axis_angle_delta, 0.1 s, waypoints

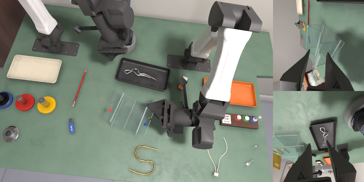R 144 -30 991, 10 36 -93, -99 14 -6, 40. L 317 140 943, 2 -88 -47, 13 47 -87, 42. Camera 542 66 1619, -39 2 -92, -10 99 6

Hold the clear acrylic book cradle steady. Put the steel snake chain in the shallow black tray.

right position: 0.0 0.0 0.0; rotation: 0.90 0.23 0.36 0.7; gripper: 3.9
left position: 0.0 0.0 0.0; rotation: -0.12 0.99 0.08 0.7; gripper: 4.5
